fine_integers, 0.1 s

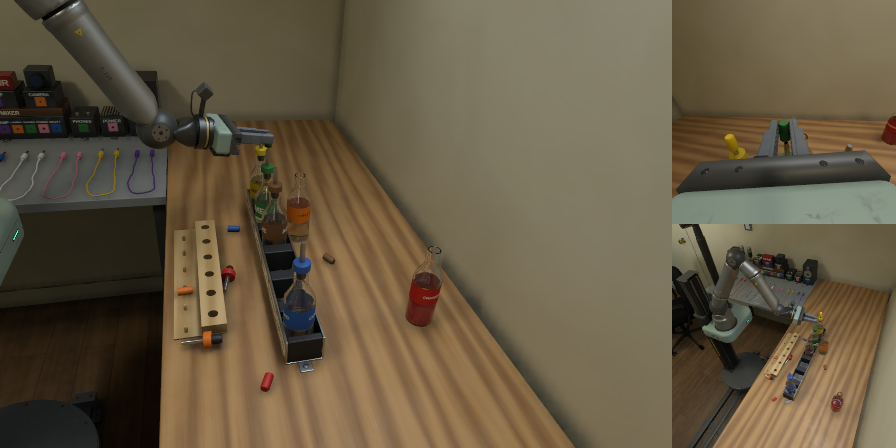R 662 124 257, 97 19 -18, 19 -98 0, 15. Base. Camera 516 -839 655, 27 80 -53, 96 -27 9
66231,12436,25688,-23057,-2227,-19284,1512,0,0,0

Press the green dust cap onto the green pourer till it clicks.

66095,12479,24820,-22977,-2335,-19339,0,1,23,0
